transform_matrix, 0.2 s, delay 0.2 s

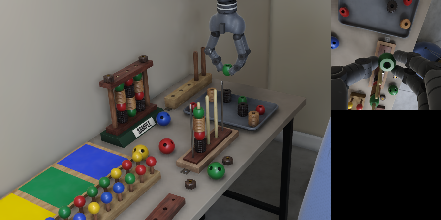R 620 -201 243, 1 0 -100, -95 -31 -1, 23, tips 0 -23 176, 15 22 178, -15 21 178. Base. Camera -247 945 840, 63 -62 -46, -73 -68 -7
matrix: 0.307 -0.952 0.011 0.620 -0.952 -0.307 -0.004 -0.201 0.007 -0.009 -1.000 0.243; gripper: 0.023; thumb: 0.000 -0.023 0.176; index: 0.015 0.022 0.178; middle: -0.015 0.021 0.178
base: 0.000 0.000 0.000

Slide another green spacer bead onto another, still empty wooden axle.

matrix: 0.188 -0.982 0.003 0.608 -0.982 -0.188 0.002 -0.112 -0.002 -0.004 -1.000 0.251; gripper: 0.008; thumb: 0.000 -0.015 0.173; index: 0.015 0.015 0.176; middle: -0.015 0.015 0.177
